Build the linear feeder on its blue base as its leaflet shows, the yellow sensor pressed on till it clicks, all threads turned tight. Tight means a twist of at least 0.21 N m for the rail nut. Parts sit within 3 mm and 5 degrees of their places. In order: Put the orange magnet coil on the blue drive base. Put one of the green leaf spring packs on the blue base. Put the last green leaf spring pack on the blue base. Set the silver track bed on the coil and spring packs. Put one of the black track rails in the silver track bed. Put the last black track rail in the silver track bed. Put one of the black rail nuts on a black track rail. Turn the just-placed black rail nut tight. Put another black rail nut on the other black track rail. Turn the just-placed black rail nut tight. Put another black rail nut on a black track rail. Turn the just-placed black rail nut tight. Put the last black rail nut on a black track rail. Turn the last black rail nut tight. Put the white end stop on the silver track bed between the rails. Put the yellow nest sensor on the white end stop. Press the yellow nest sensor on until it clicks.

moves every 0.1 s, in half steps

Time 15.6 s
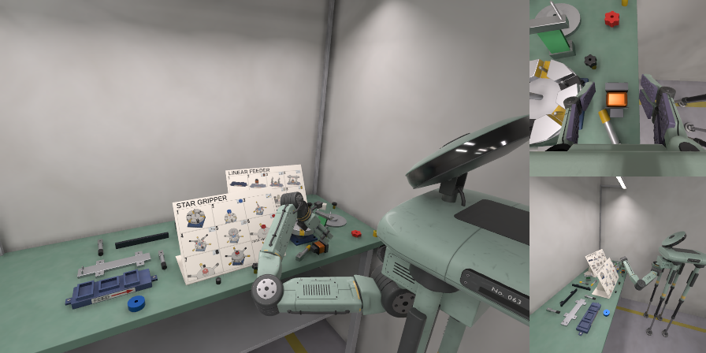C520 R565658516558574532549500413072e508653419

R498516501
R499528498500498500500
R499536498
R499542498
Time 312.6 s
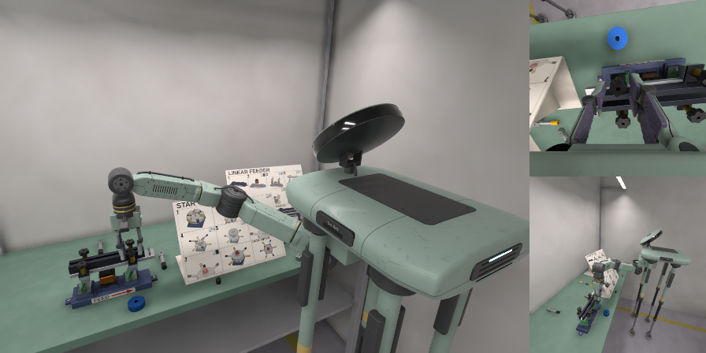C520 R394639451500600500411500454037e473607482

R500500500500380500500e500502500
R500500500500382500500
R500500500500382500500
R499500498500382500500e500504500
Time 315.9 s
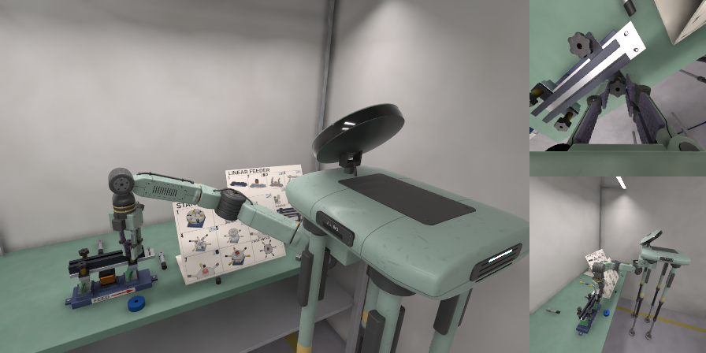C520 R394639450500600500596500472026e473610482

R501500502499610498500
R501500502499610498500
R501498502499610498500e501496498
R501498502499612498500
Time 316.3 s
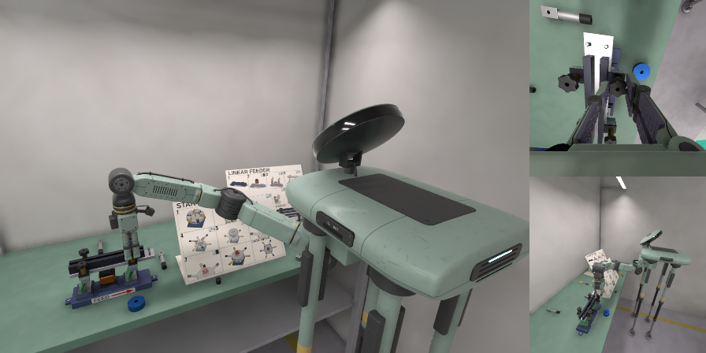C520 R394639450499600500547500412026e473609482

R501498502499610498500
R501498502499610498500e501494498
R502498501499612498500
R502498501499612498500
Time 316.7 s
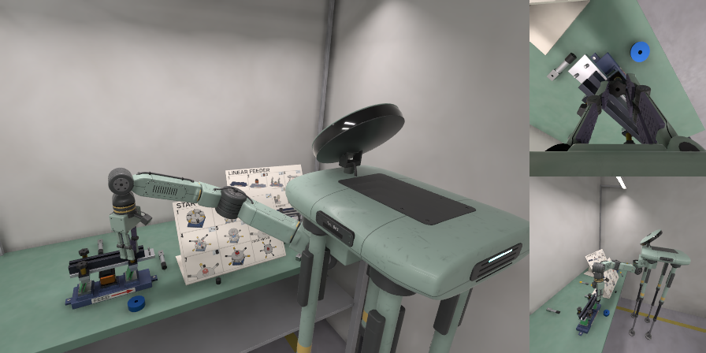C520 R394639450500600500479500402026e473608482

R501498502499612498500e503494497
R501498502500610500500
R501498502500610500500
R501498502500612500500
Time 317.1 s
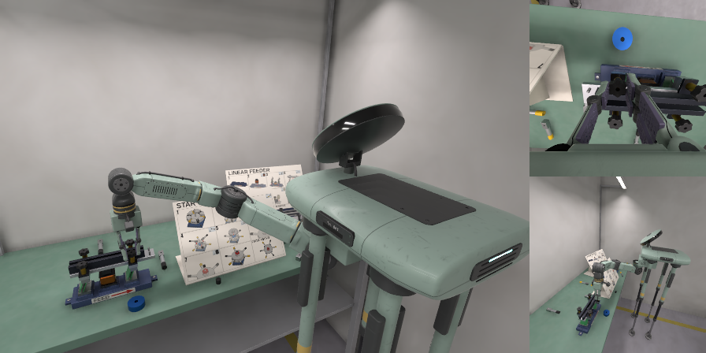C520 R394639450500600500410500457026e473608482

R501498502500608500500e502492499
R501498502500594500500
R501498502500580500500
R501498502500572500500
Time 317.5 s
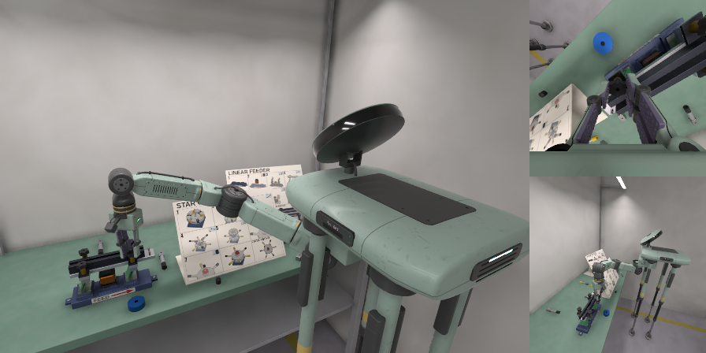C520 R394639450500600500402500517026e474607482

R501498502500572500500e501490498
R501498502500570500500
R501498502500568500500
R501498502500544500500
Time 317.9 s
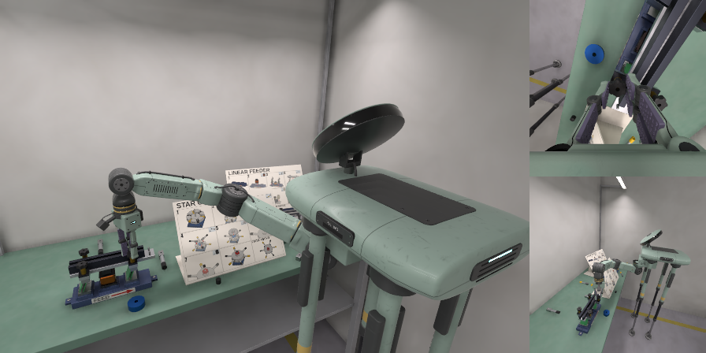C520 R394639450500600500426500567026e474606482

hold
hold
hold
R500498500500502500512
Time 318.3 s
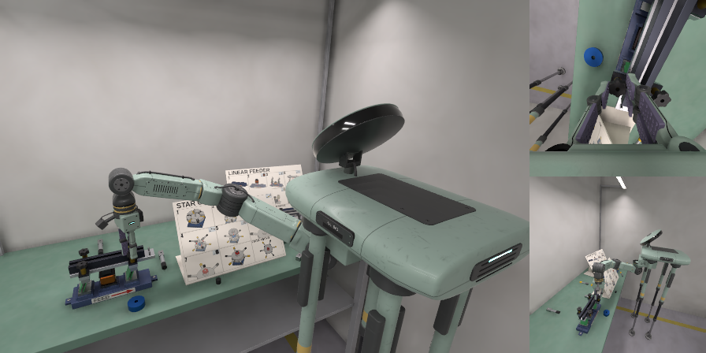C520 R394639450500600500431500572026e474606483

hold
hold
hold
hold
R500500500
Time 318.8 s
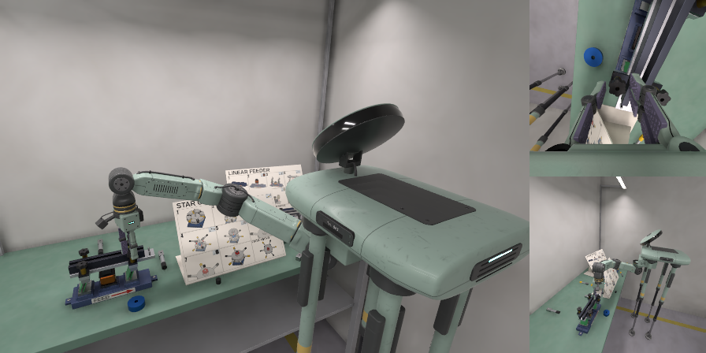C520 R394639451500600500431500573038e474606482

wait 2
R500494500
R501484504500500500534
R501464518501500502500
R503446537499500504500
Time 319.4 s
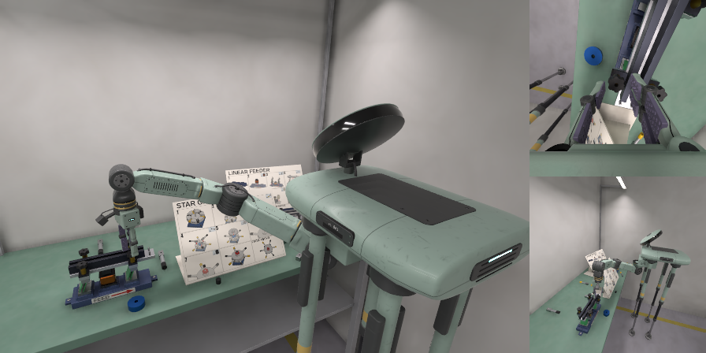C520 R394635452499600500431500573044e475604482

R505432559501498510500
R508426575502496514500e533460540
R513422586503496518500e544456558
R515424587502496522500e553460568
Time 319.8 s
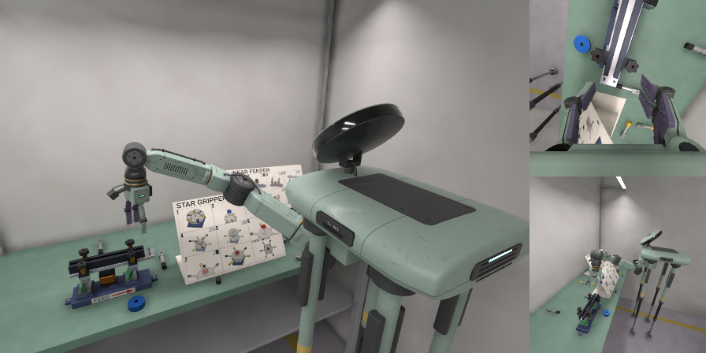C520 R396622464491600501430494571072e481596490

R523428591505496525500e563462579
R530432593507496525500e566476583
R540436592509496522500e564486581
R547444588510494518500
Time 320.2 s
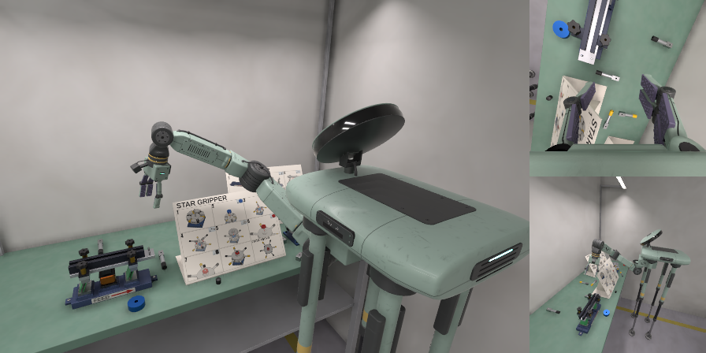C520 R403605486471596505431476568072e495591507

R557454587510494512500
R570460588510494505500
R579470583510494497500e570488546
R584478579509494495500e573488543
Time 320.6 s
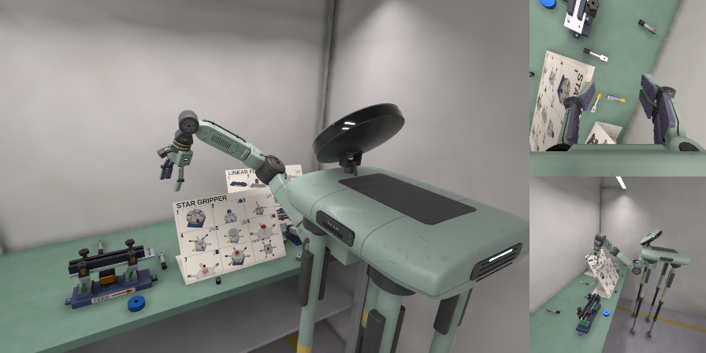C520 R417596505466593511429467563072e511588520

R589486574508494493500e576494544
R596494572508494491500e578502546
R599502567508494491500e580508543
R600506564508494491500e583512540
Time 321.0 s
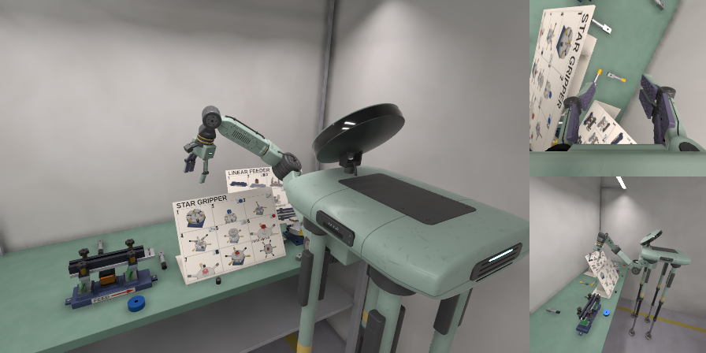C520 R434594518468594515426466558072e528589529

R602510564508494491500e584514536
R603514559507494489500e586514531
R602518557507494489500e590512523
R604520557507494489500e591516519
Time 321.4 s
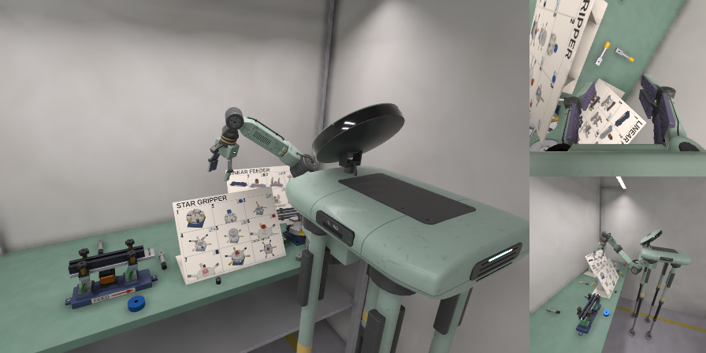C520 R459597532473594520421466551072e548592536

R604522555505494490500e584524517
R604524557505494488500e583528513
R601524553505494488500e588518501
R603526553507496488500e604500484
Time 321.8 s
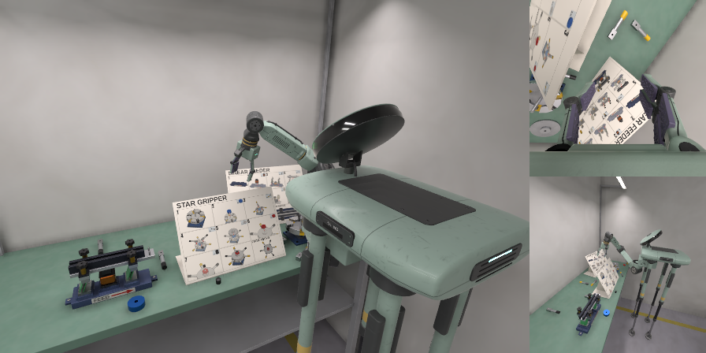C520 R481602544478595523417469546072e567597539

R606526554505496488500e599504481
R596524551505496488500e586510479
R560516532e552506485
R522506510501498496500e519498492
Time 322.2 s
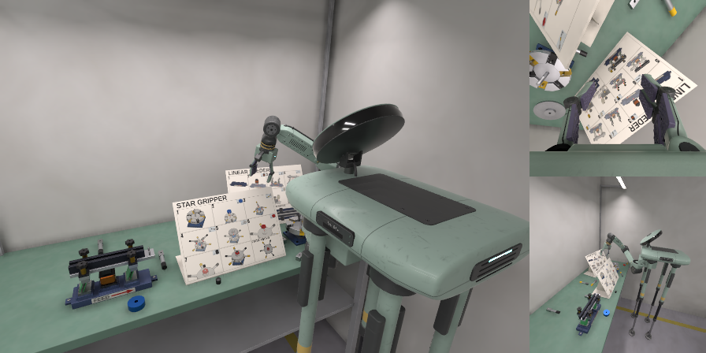C520 R500606554484595526414473543072e585598534

hold
hold
hold
hold
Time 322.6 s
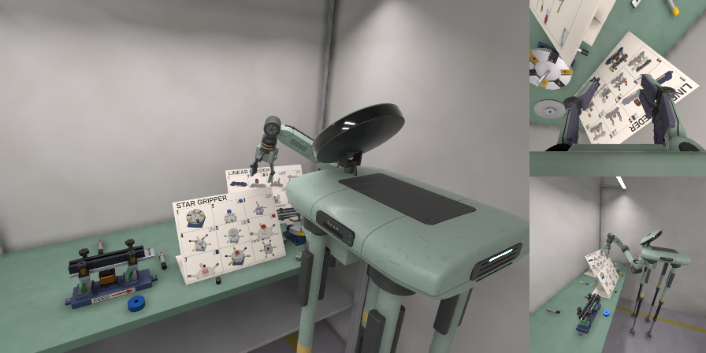C520 R500607553485595526413474542072e585598534

R540512524503498495500e536506487
R583524546504496493500e573508470
R607530558503496491500e584518467
R605530559505496490500e581510457
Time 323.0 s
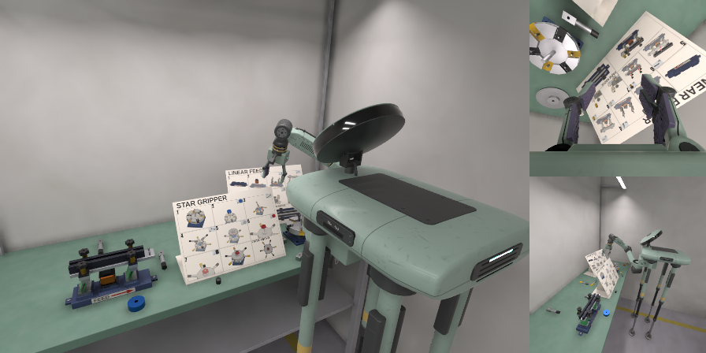C520 R517611562489595528411478539072e597600530

R599532558505496490500e573512458
R601532558505496490500e561524467
R599534560505496490500e555526469
R598536563505496488500e551510460
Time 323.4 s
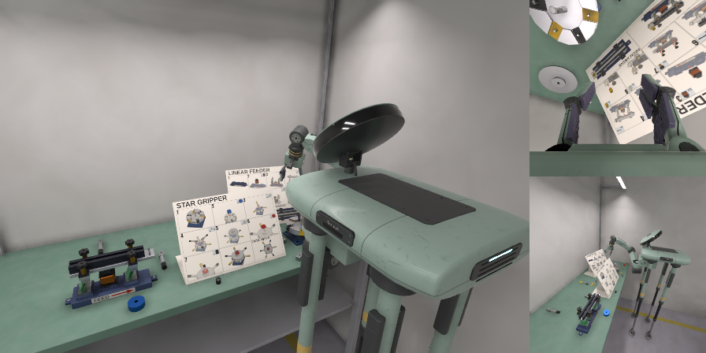C520 R536618574494595531408482536072e611604522

R595534561503496489500e542510465
R594536564503498491500e535522477
R590540565502498491500e528530488
R591544567500498492500e522530491
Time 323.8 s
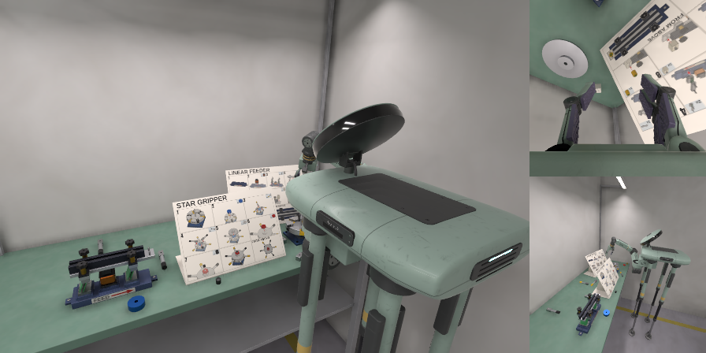C520 R558627589500595532406489533072e618608516

R584544567494498493500e511528501
R581548570490498495500e500524513
R578552573484498496500e487522525
R572558575479500498500e472520538
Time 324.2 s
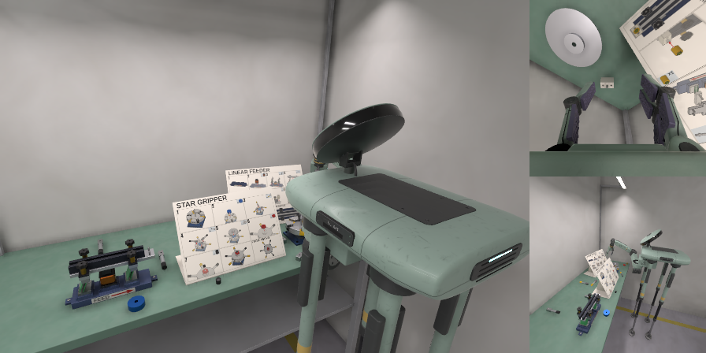C520 R576637603503597522406495532072e619614519

R564564575475500501500e457520550
R551566574473500502500
R540568572478502502500
R528568567482502501500
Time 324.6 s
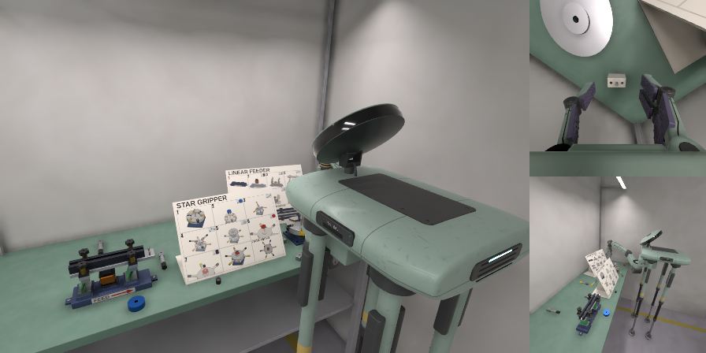C520 R587652619500600504406499533072e607618531

R517554549490500501500
R505534532496500499500
R501516516
hold
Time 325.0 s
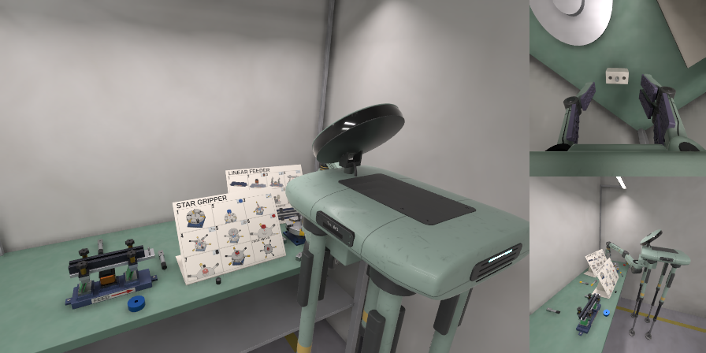C520 R589658624500600499406500533072e596621538

hold
hold
hold
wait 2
R500506500500500500496
